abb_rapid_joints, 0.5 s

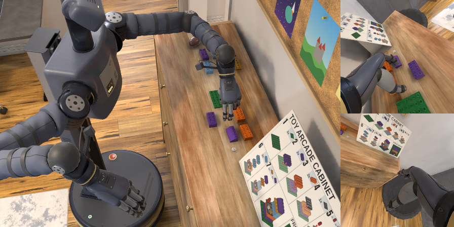R joints 59 119 -33 109 114 -75 2, 337 -509 277, 0 0 -100, 100 0 0, 96, tips 15 -12 123, 21 106 124, 4 106 125, -13 107 122, -28 104 102. L joints 78 33 -73 93 88 -65 -13, 557 43 59, 0 0 -100, -36 93 0, 70, tips 15 -4 124, 24 -89 125, 6 -89 125, -10 -41 66, -21 -39 60. Torso joints 706. Base. Camera 606 -930 1187, -17 62 -77, 97 22 -4
T_ROB_R: MoveAbsJ [59.5,119.3,-32.8,109.3,113.7,-75.0,2.3], vmax, fine, tool0;
T_ROB_R: g_MoveTo 96.0;
T_ROB_R: Set_thumb [14.9,-12.0,123.1];
T_ROB_R: Set_index [21.1,105.6,124.2];
T_ROB_R: Set_middle [3.9,106.3,125.3];
T_ROB_R: Set_ring [-12.6,106.7,121.6];
T_ROB_R: Set_little [-28.2,104.4,102.2];
T_ROB_L: MoveAbsJ [77.5,33.4,-72.7,92.8,88.0,-64.5,-13.4], vmax, fine, tool0;
T_ROB_L: g_MoveTo 69.7;
T_ROB_L: Set_thumb [15.2,-4.4,124.3];
T_ROB_L: Set_index [23.6,-89.1,125.3];
T_ROB_L: Set_middle [6.1,-89.2,125.3];
T_ROB_L: Set_ring [-9.6,-40.6,66.4];
T_ROB_L: Set_little [-21.1,-39.4,59.8];
Set_torso [706.1];
Set_base [0.0,0.0,0.0];

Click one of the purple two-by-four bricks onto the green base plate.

T_ROB_L: MoveAbsJ [76.5,34.4,-73.5,102.2,83.9,-63.9,-5.2], vmax, fine, tool0;
T_ROB_L: g_MoveTo 69.6;
T_ROB_L: Set_thumb [15.4,-4.3,124.3];
T_ROB_L: Set_index [23.7,-88.4,125.3];
T_ROB_L: Set_middle [6.1,-89.0,125.3];
T_ROB_L: Set_ring [-9.7,-40.9,66.4];
T_ROB_L: Set_little [-20.5,-39.3,59.9];
